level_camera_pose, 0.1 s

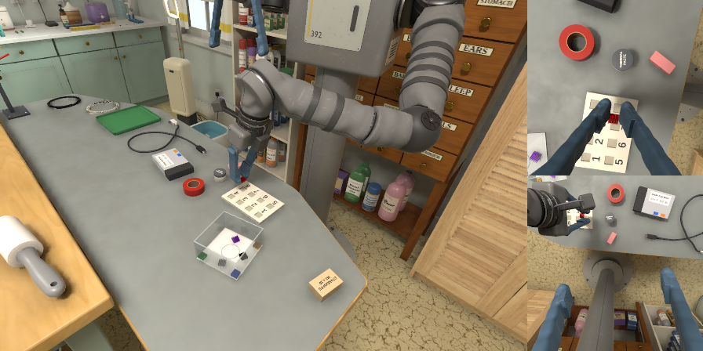R -56 163 735, 0 100 0, -87 0 49, 124. L -48 434 589, -20 97 16, 67 1 75, 13. Camera 495, 2 60 80, 100 -3 0
R486541434500600500413500549124 L488608397480597516567501575013

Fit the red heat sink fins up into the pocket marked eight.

L488615400481597518567500574010
